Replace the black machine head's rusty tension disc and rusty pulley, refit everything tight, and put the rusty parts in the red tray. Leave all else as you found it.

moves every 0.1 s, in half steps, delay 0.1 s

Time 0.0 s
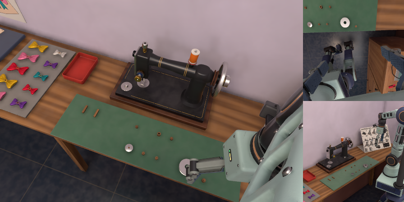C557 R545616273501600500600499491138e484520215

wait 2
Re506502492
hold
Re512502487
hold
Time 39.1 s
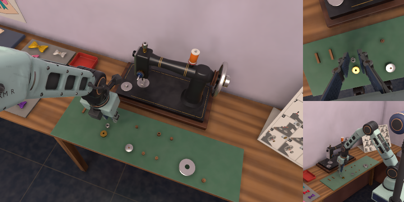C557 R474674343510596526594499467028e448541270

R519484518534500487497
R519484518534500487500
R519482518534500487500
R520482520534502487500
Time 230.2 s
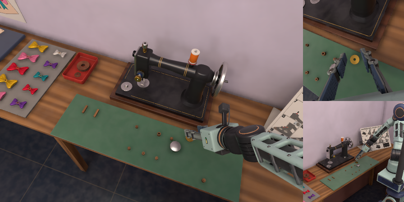C557 R548676328479584549594503535040e560548239

R493516498500498494500
R497508500500498497500
hold
hold
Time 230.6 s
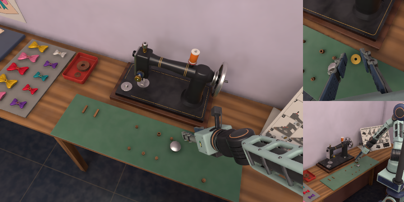C557 R547678328481585550593500537040e561549240

hold
R501504502
R501508502
R500512500
R500516500
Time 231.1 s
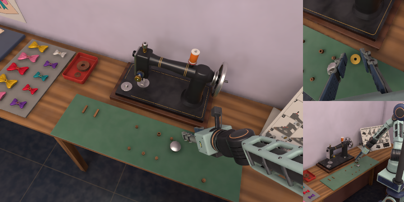C557 R548679328481585550593500537040e562550241

R500516500
R501514502
R500510500
R500508500
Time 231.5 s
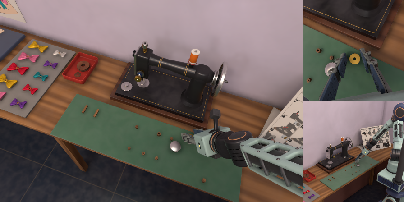C557 R548682329481585550593500537040e564552242

hold
hold
R500500500498500501460
hold
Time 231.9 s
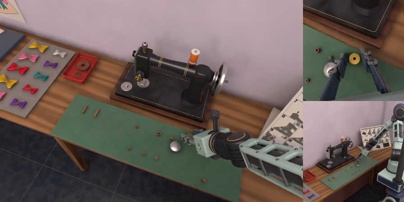C557 R548683328481585549593500537040e564553242

hold
hold
hold
hold
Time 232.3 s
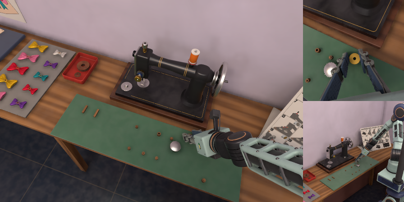C557 R548683328480585549593501537029e564553242

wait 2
R500488500
R501476502500502500500
R507466502498504504500
R514458501496506511500
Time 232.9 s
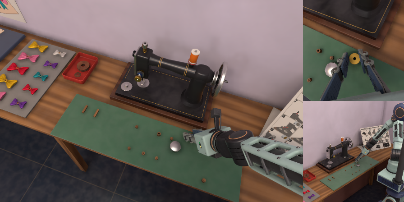C557 R548679329480585549593501536029e561549241

R523456502496510520500
R530460503493514525500
R534466505491516529500
R536470505492518531500
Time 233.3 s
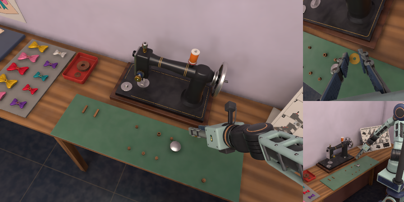C557 R553670329472583547595517527029e560547238

R541474504492520531500
R541474504491518532500
R539474506491518532500
R536474505492518531500
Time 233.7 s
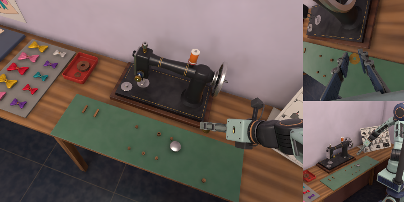C557 R562664330459578547591541511029e564551238

R538472504491520532500
R538472504491518532500
R539474506491518532500
R539474506492518531500
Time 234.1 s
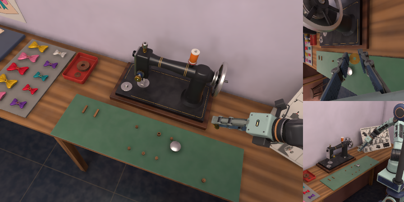C557 R571658330447570548579562496029e568557239

R536474508492518531500
R530478513489520530500
R524482521489520530500
R521482527492518531500
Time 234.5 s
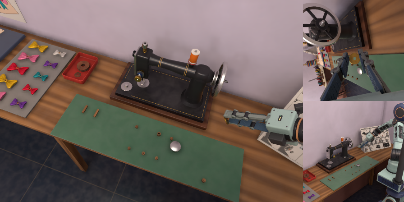C557 R578653333439560552560577480029e573564241

R516486534492518531500
R512488538491520532500
R511488540492520531500
R513488539492518531500
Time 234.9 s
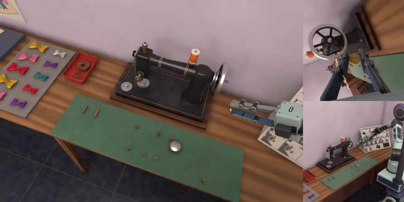C557 R581650340434549557536587467029e576573245

R510488539491518532500
R510490539492520531500
R512488538492520531500
R513488539492520531500
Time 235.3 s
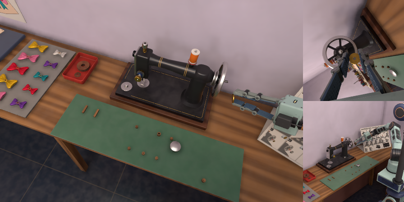C557 R584647349432537563510590458029e578581248

R510490533491516526500
R508492527493514522500
R507494520496512517500
R503496513498508510500
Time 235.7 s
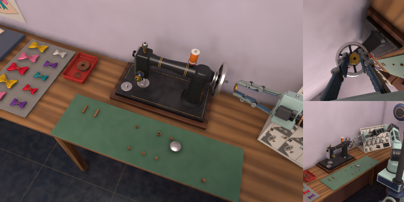C557 R586645356434528569487587453029e579585251

R501498507500504506500
hold
R500500500
hold
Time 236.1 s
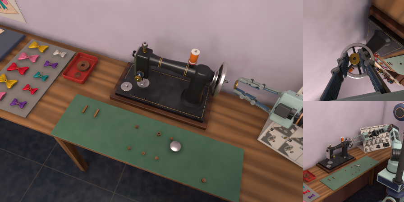C557 R587645357435525571483587453029e579586250

hold
R496500501
R490500504
R484498506
R480498507499498498500
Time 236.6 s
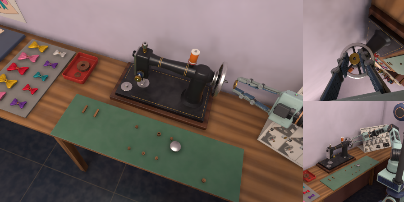C557 R585644358435525571483587453029e579585250

R480500507
R480500507
R484498506
R489500502
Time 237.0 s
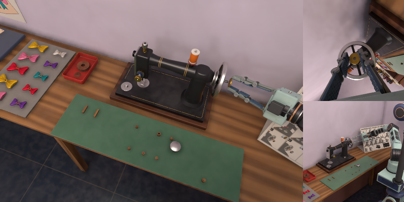C557 R581644359434526570484586452029e578582251

R494500502
R496500501
hold
hold
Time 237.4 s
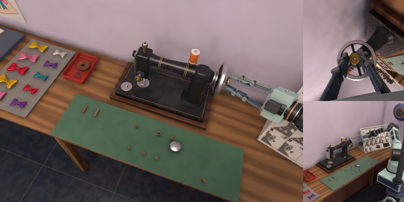C557 R579644360434526570484586452029e577582251

hold
R497500500
R493500504
R490500504
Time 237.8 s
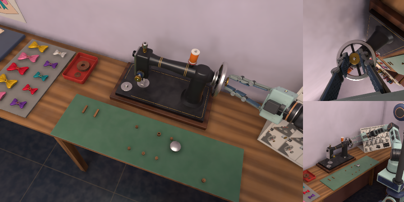C557 R578644360434526570484586452029e577581251

R490500504
R491500502
R491500502
R494500502
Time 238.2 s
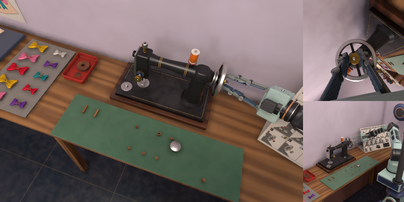C557 R576644361434526571484586453029e577580251

R498500501500500500514
R498500501500500500511
hold
hold
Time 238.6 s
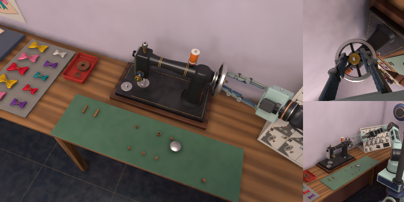C557 R576644361434526571484586453040e577580251

R502498499
R510498496
R519500491
R527502485502498496500
R530504479503496492500
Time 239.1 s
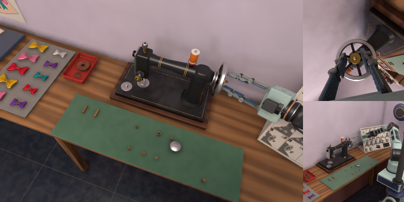C557 R579644359434526570484587453040e578581251

R526506472504492486500
R516508467505488482500
R505508464507484475500
R496512461509482471500
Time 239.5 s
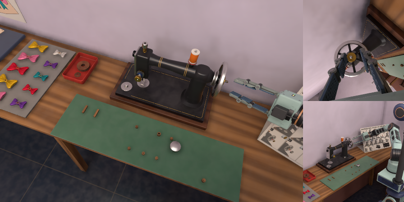C557 R584646353433532567498589455040e578581249

R491512460509482468500
R491512460508482469500
R490512461509482471500
R491514463509482471500
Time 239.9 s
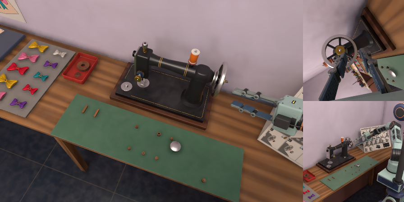C557 R582648344433543560525590463040e576574245

R491512463508482469500
R490512461509480468500
R486514462508480469500
R481516466508482469504
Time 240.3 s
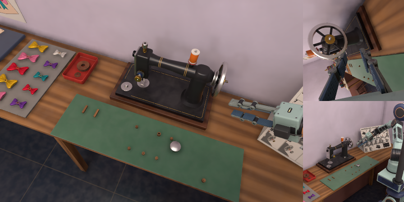C557 R579651336437555554550583475040e573566241

R471516472508482469500
R462518475508482469500
R455520478508482469500
R449522481508482469500
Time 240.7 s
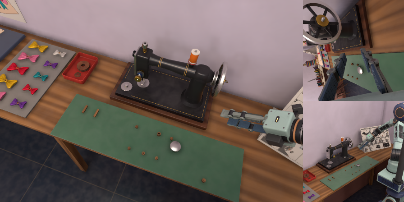C557 R572655329444566550571570488044e568556237

R444522485508480469500
R444522485508480469500
R446522484509482471504
R445522482509482471500
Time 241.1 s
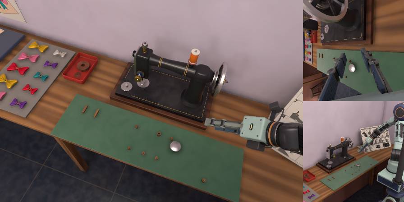C557 R560660326453575547586551503044e561548235

R443522483508482469500
R444520485508482469500
R443520483508482469500
R446522484509482471500
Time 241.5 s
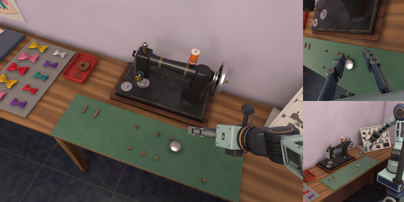C557 R548665323465581547594529519048e555542233

R447524485509482471500
R450524485508484472504
R460522487507486478500
R470522489504490483500
